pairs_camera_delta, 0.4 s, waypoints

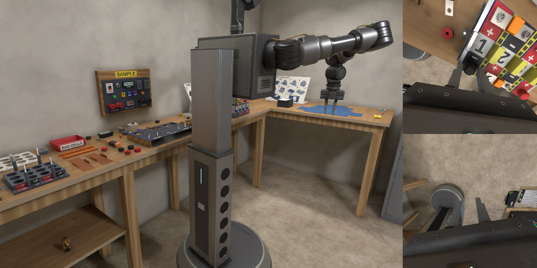R 697 -120 1322, 0 95 30, 90 13 -42, 27. L 269 -256 1949, 0 95 30, 42 -27 87, 33. Base. Camera 1321, 0 -95 -30

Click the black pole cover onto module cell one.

R: position x=+0 y=+0 z=+0 rotation rx=+0.0 ry=-0.4 rz=-0.1 | L: position x=+0 y=+2 z=+0 rotation rx=-0.3 ry=-0.2 rz=-0.4 grip=-33 | base forward=+0 left=+0 turn_left=+0.0
